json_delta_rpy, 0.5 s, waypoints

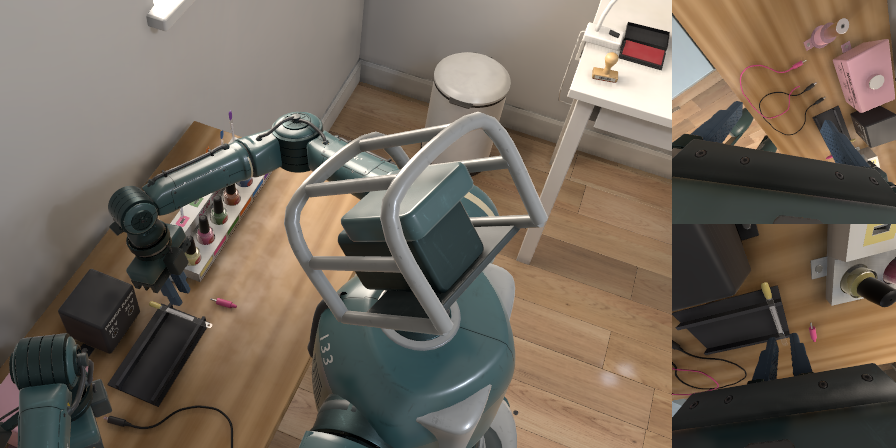R 454 -113 79, -26 0 -96, -4 -100 1, 18. L 389 228 244, -1 0 -100, 71 -70 0, 110. Base. Camera -20 518 1234, 19 -60 -78, -94 -35 5

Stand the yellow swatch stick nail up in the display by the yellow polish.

{"right": {"position": {"x": -0.6, "y": 6.5, "z": -55.2}, "rotation": {"roll": 0.6, "pitch": 5.3, "yaw": 0.7}}, "left": {"position": {"x": -0.1, "y": -0.1, "z": 0.1}}, "base": {"forward": -0.1, "left": 0.0, "turn_left": 0.0}}
